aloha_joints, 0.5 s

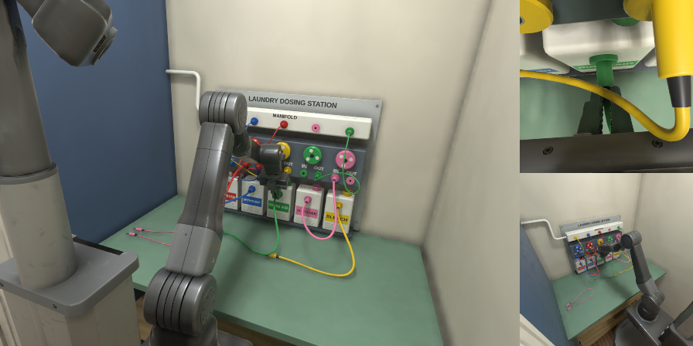R joints -6 42 72 -4 41 9, 717 -7 161, 43 0 -90, -1 -100 0, 8. Torso joints 416. Base. Camera -345 -300 663, 89 31 -35, 34 -94 4
[-0.104, 0.730, 1.263, -0.076, 0.708, 0.162, 0.07, 0.416, 0.000, 0.000, 0.000]

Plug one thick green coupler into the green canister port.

[-0.110, 0.702, 1.320, -0.098, 0.644, 0.181, 0.27, 0.416, 0.001, 0.000, 0.000]
